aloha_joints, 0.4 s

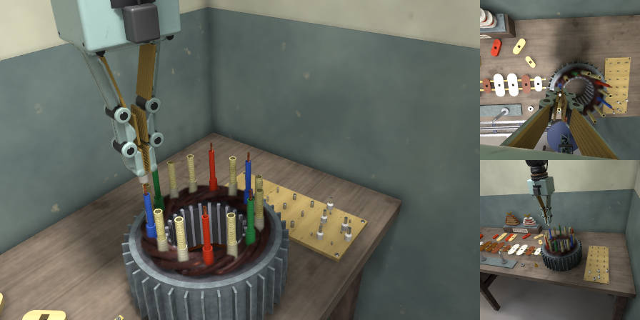R joints -2 39 89 0 52 12, 874 32 274, 0 0 -100, -18 -98 0, 5. Torso joints 166. Camera 467 335 565, 52 -67 -52, -79 -61 -1
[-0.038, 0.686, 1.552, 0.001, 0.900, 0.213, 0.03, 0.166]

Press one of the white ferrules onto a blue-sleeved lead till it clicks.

[-0.039, 0.691, 1.550, 0.000, 0.897, 0.215, 0.00, 0.166]
